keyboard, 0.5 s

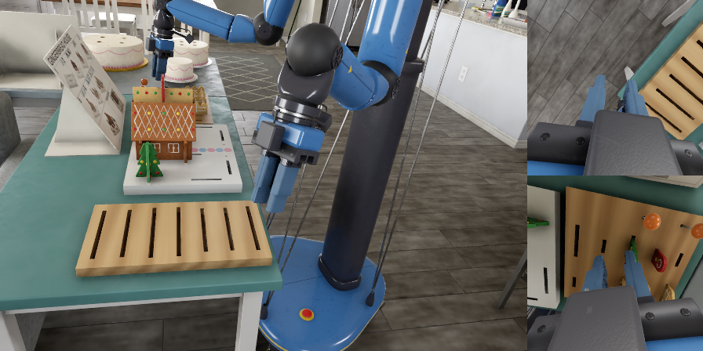R -310 403 1294, -13 99 -5, -54 -2 84, 26. L 38 331 500, -19 94 -28, -63 10 77, 26. Base. Camera 549, 5 50 86, 100 -9 0

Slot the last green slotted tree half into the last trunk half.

R> a4 f17 w31 k2 e18 j1
